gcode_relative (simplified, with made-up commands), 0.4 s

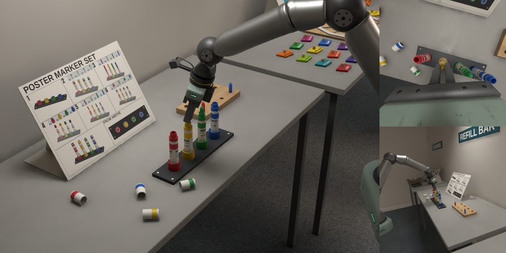R 645 -117 934, 29 -6 -96, -19 -98 1, 11. Base. Camera 529 1259 1712, 7 -86 -51, -100 -7 -1

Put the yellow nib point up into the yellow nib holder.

G91 G1 X0.0 Y0.0 Z0.0 A0.0 B0.0 C0.0 S29.6
